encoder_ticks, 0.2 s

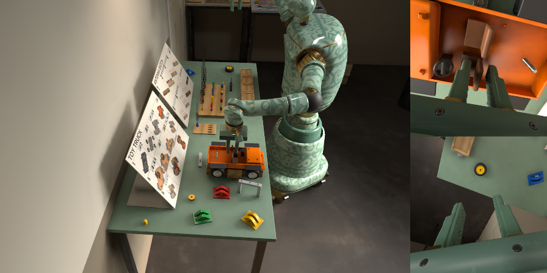R joints 153 36 -104 89 -103 140 -125, 449 -201 408, -1 -1 -100, 82 57 -2, 40. L joints 132 82 -124 77 126 -104 117, 452 610 102, 0 2 -100, 100 -1 0, 22. Torso joints 230. Base. Camera 503 1560 1017, 5 -75 -66, -100 -7 0
3793,2461,870,3058,871,3639,630,40,3551,2978,641,2929,3484,865,3375,22,230,0,0,2048

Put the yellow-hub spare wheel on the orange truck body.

3769,2481,882,3092,873,3611,642,74,3576,2978,656,2929,3504,809,3403,22,230,0,0,2048
